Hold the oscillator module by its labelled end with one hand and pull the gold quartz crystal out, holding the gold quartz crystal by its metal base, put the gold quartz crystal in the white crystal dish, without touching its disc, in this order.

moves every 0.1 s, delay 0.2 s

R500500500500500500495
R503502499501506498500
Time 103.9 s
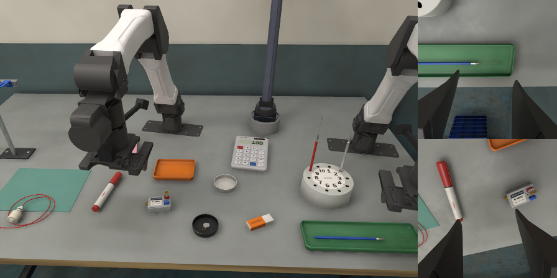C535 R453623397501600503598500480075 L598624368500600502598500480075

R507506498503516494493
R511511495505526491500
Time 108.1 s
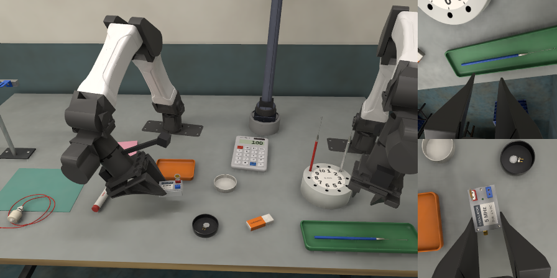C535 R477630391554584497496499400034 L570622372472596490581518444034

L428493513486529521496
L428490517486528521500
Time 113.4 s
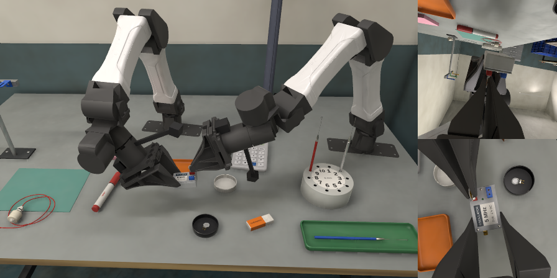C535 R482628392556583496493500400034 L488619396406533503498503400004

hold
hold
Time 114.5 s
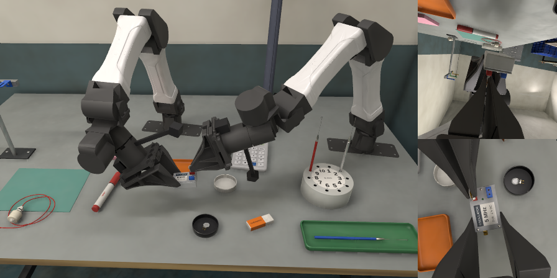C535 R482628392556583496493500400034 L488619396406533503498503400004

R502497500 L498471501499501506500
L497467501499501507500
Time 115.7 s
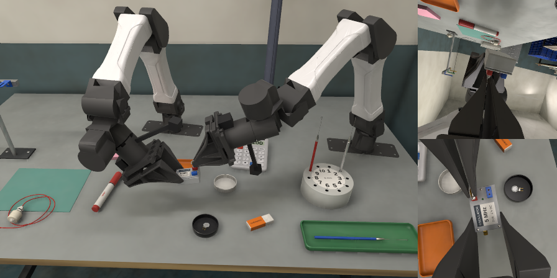C535 R484625392560580495492499400034 L490615395406533503500508400004

L492450500
L492448501494503514500
L491446500
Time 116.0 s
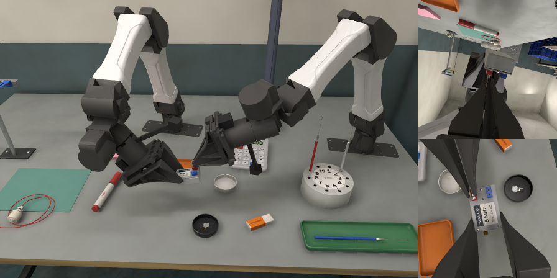C535 R484625392561579495492500400034 L490614395406533502501509400004

L491445501494503515500
L490444501
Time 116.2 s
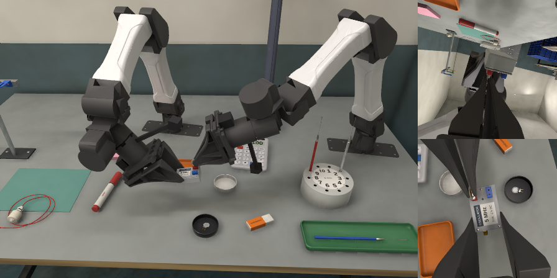C535 R484625392561579495492500400034 L490614395406533502501509400004

L490444501
L490445500492504516500
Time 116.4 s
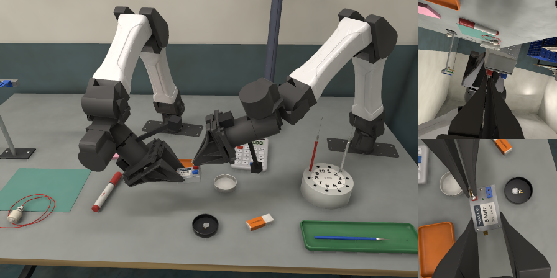C535 R484624392562579495492500400034 L490614395406533502502510400004

hold
hold
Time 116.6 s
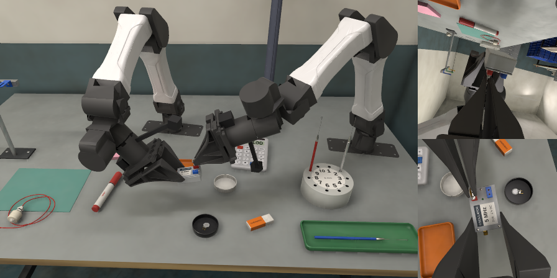C535 R484624392562578495492500400034 L491614395406533502501510401004

L490442501490505516500
L490440500488506515500
R492512499 L490439500487506515500
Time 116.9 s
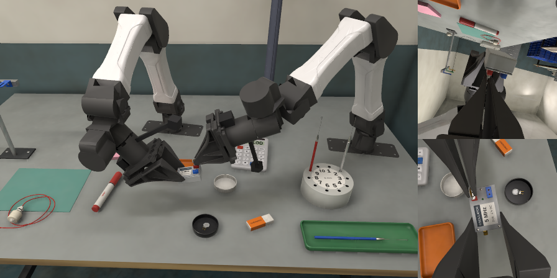C535 R484624392562578495492500400034 L491613395406533502501509400004

L490438498487506515500
L490439498487506515500
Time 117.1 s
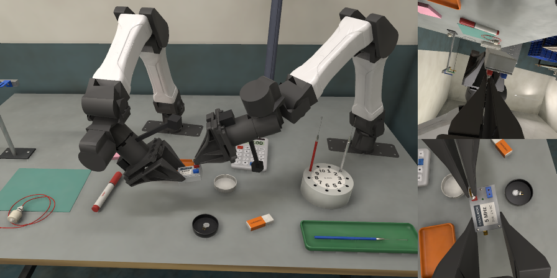C535 R485624392563578495492500400034 L491613396406534503499507400004

L492448500489505513500
L497467500
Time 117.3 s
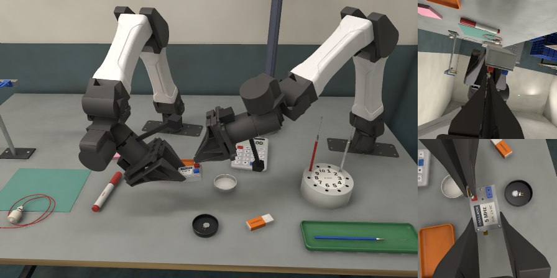C535 R484625392561579495492500400034 L489608395405531505496502400004

hold
hold
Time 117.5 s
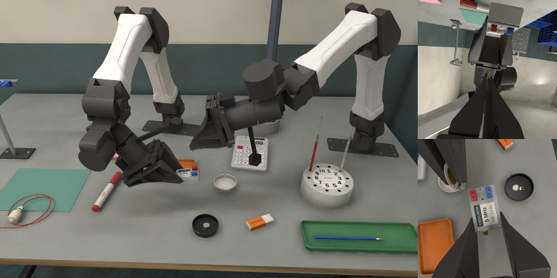C535 R483626392559581496493500400034 L489600395403525505493496400004

hold
R487512497500498504500 L513497501499500500500
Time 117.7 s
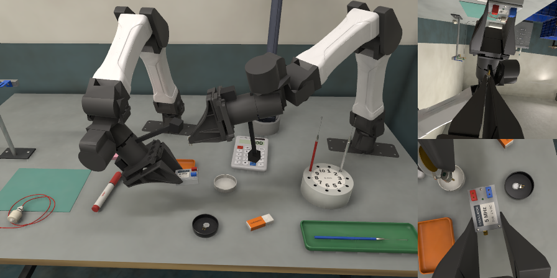C535 R483626392558581496493500400034 L489599396403525505493496400004

R474521496500496506500 L527502503499500496500
R464527493500494507500 L531516510499500486500
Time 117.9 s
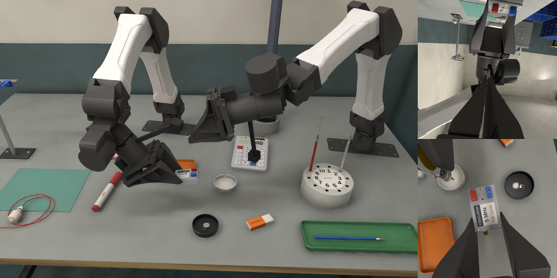C535 R481627392557582496494500400034 L490599395403525505494496400004

R461529493499493507500 L525530515499501477500
R470530496499494505500 L522540516499500472500
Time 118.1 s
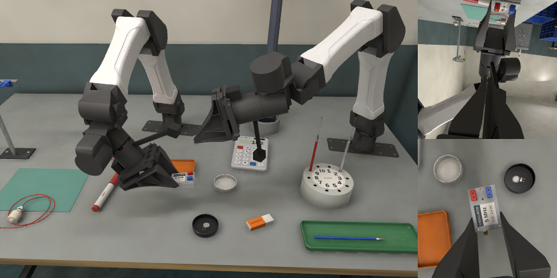C535 R477632391554584498496500400034 L495600397404529505493496400004

R482530499500497503500 L519541518499500471500
R492525500 L516541520499500471500
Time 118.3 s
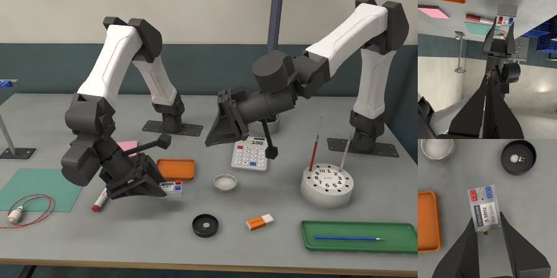C535 R469637390550587500501499400034 L500607400411546506492497400004

R497520500 L515541520499501471500
R499512501 L515537518499501474500
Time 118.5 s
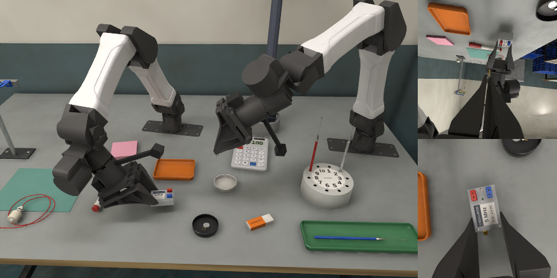C535 R466643390548588501503499400034 L503615404422562505492498400004

L513532515499500478500
L508526510499500486500
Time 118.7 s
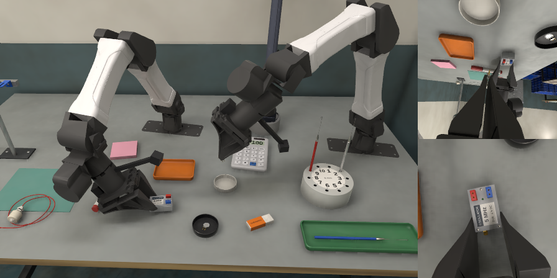C535 R466646389548588501503499400034 L506623408436576505491499400004

L504520505499500492500
L502512502
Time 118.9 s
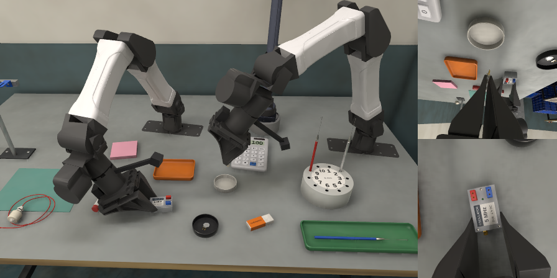C535 R466646389548588501503499400034 L509629410447584505491500400004

hold
hold
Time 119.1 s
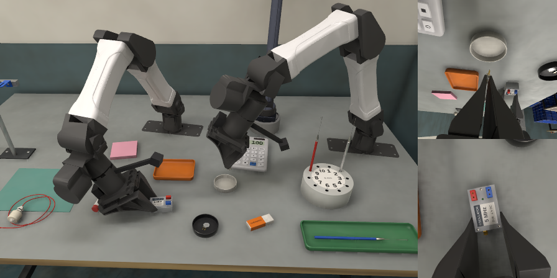C535 R466646389548588501503499400034 L509632411449586504491499400004

hold
R499505501500499500520 L499515502501500499500
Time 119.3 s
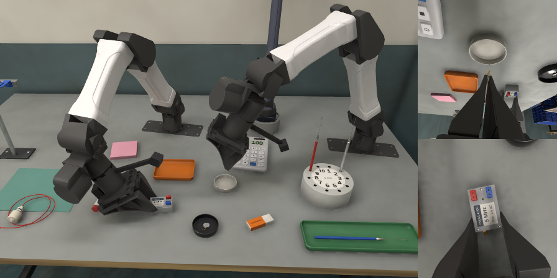C535 R466646389548588501503499400034 L509632411449586504491500400004

L497525503502500500500
L497530504
R499503501 L497527504502501501500
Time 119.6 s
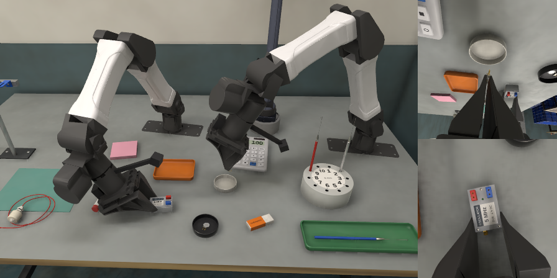C535 R466646390548588501503499400052 L509635411449586505491500400004

R498492501 L497518503
R495480500 L498511503
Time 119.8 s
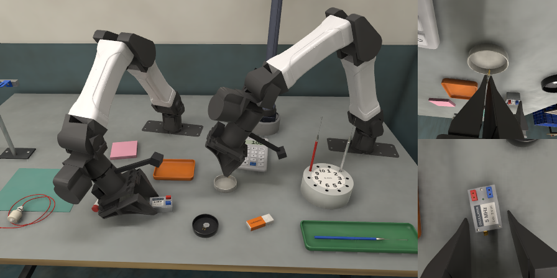C535 R466646390548588501503499400054 L508641411449586505491501400004

R492468499
R488462498499500501500 L500505502
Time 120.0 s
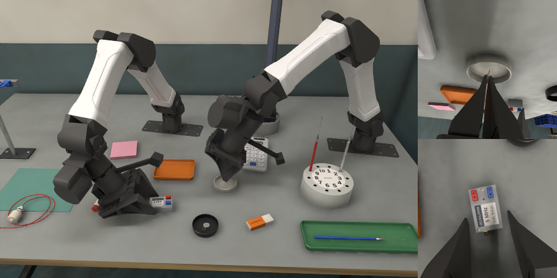C535 R466644390549587502503500400054 L508643412448585506490502400004

R486465498
R488473500
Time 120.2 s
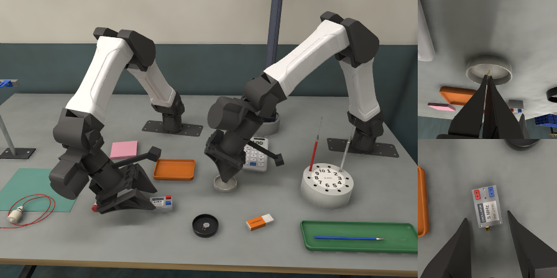C535 R465638390549587502503500400054 L508644412448585506491501400004

R493483501
hold
